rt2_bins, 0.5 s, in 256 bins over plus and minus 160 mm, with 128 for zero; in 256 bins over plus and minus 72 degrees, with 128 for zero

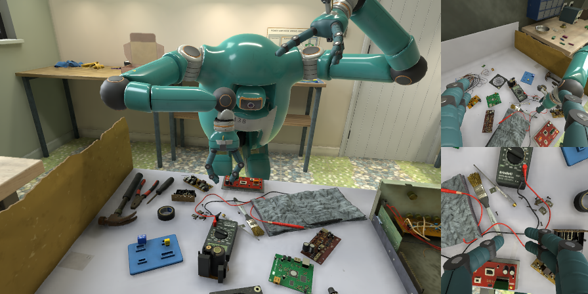R 406 -140 100, 19 0 -98, -12 -99 -3, 30, tips 0 -24 145, 12 23 146, -12 23 147. L 458 44 468, 50 -66 -56, -81 -58 -3, 126, tips 0 75 145, 12 -74 147, -12 -74 147. Base. Camera 1112 -247 525, -90 12 -41, 12 99 2

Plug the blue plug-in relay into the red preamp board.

0 188 38 126 133 137 64 194 128 128 128 128 128 128 128 128 128 128 128 128 128 128 128 0 128 128 128 128 128 128 128 128 128 128 128 128
